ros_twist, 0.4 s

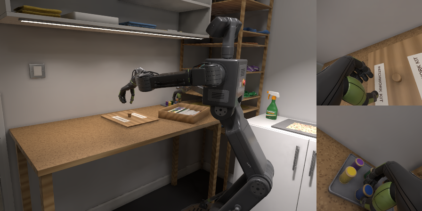R 549 -527 45, 16 -8 -98, 89 -42 18, 25, tips 15 23 125, 24 63 126, 6 63 125, -10 40 66, -22 39 60. L 640 57 136, 0 0 -100, -100 -8 0, 31, tips 15 -24 124, 21 -70 125, 4 -70 126, -13 -70 122, -27 -72 109. Base. Camera -270 1279 453, 47 -85 -22, -87 -49 3

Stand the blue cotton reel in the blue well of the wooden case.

right_twist: {linear: {x: 0.000, y: 0.000, z: 0.000}, angular: {x: 0.00, y: 0.00, z: 0.00}}
right_gripper: {position: 0.008}
right_thumb: {thumb_x: 0.001, thumb_y: 0.016, thumb_z: -0.004}
right_index: {index_x: 0.000, index_y: -0.004, index_z: -0.001}
right_middle: {middle_x: 0.000, middle_y: -0.004, middle_z: -0.001}
right_ring: {ring_x: -0.001, ring_y: 0.000, ring_z: -0.010}
right_little: {little_x: 0.002, little_y: 0.000, little_z: -0.008}
left_twist: {linear: {x: 0.000, y: 0.000, z: 0.000}, angular: {x: 0.00, y: 0.00, z: 0.00}}
left_gripper: {position: 0.031}
left_thumb: {thumb_x: 0.000, thumb_y: 0.000, thumb_z: 0.000}
left_index: {index_x: 0.000, index_y: 0.000, index_z: 0.000}
left_middle: {middle_x: 0.000, middle_y: 0.000, middle_z: 0.000}
left_ring: {ring_x: 0.000, ring_y: 0.000, ring_z: 0.000}
left_little: {little_x: 0.000, little_y: 0.000, little_z: 0.000}
cmd_vel: {linear: {x: 0.000, y: 0.000}, angular: {z: 0.000}}
